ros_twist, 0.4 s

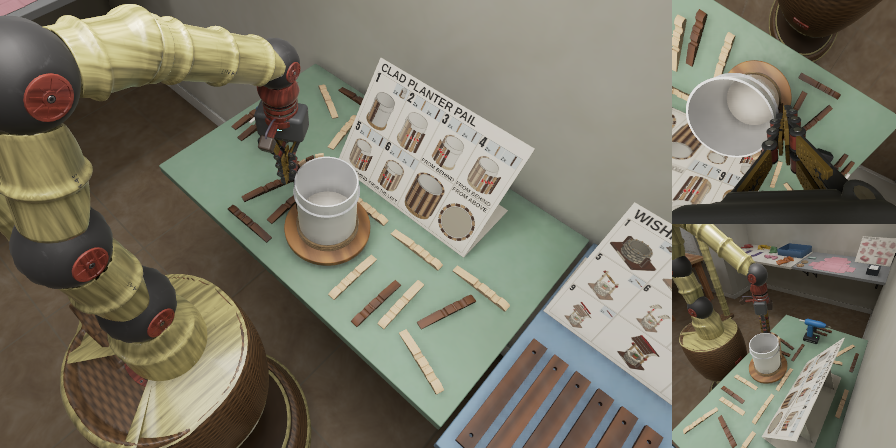R 432 59 205, 0 -1 -100, -51 86 0, 0. Base. Camera 23 -472 1001, 40 38 -83, 69 -72 0

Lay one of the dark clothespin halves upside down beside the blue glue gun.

twist: {linear: {x: 0.003, y: 0.002, z: 0.017}, angular: {x: -0.01, y: 0.01, z: -0.06}}
gripper: {position: 0.000}
cmd_vel: {linear: {x: 0.000, y: 0.000}, angular: {z: 0.000}}
